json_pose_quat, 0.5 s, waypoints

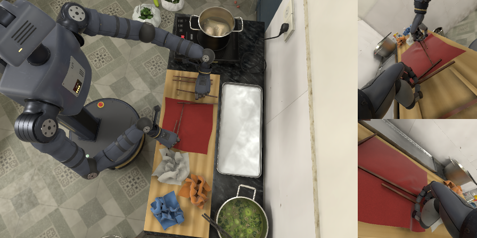R 512 -108 760, 8 -1 -100, 98 -19 8, 0, tips 17 36 106, 19 53 108, 7 44 64, -10 41 58, -22 41 52. L 612 149 791, 0 -8 -100, 0 100 -8, 0, tips 18 -37 106, 19 -53 108, 7 -44 64, -10 -42 58, -22 -41 52. Base. Camera 577 -389 2007, -4 30 -95, 99 14 1
{"right": {"position": [0.512, -0.108, 0.760], "rotation": [0.032, 0.772, 0.634, 0.028], "gripper": 0.000, "thumb": [0.017, 0.036, 0.106], "index": [0.019, 0.053, 0.108], "middle": [0.007, 0.044, 0.064], "ring": [-0.010, 0.041, 0.058], "little": [-0.022, 0.041, 0.052]}, "left": {"position": [0.612, 0.149, 0.791], "rotation": [0.002, 0.000, 0.999, -0.042], "gripper": 0.000, "thumb": [0.018, -0.037, 0.106], "index": [0.019, -0.053, 0.108], "middle": [0.007, -0.044, 0.064], "ring": [-0.010, -0.042, 0.058], "little": [-0.022, -0.041, 0.052]}, "base": [0.000, 0.000, 0.000]}

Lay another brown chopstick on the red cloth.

{"right": {"position": [0.517, -0.069, 0.761], "rotation": [0.032, 0.769, 0.638, 0.028], "thumb": [0.018, 0.038, 0.105], "index": [0.019, 0.049, 0.106], "ring": [-0.011, 0.042, 0.057], "little": [-0.021, 0.041, 0.053]}, "left": {"position": [0.612, 0.149, 0.792], "rotation": [0.001, 0.000, 0.999, -0.042], "thumb": [0.019, -0.040, 0.104], "index": [0.020, -0.050, 0.106], "ring": [-0.011, -0.042, 0.057], "little": [-0.021, -0.040, 0.053]}}
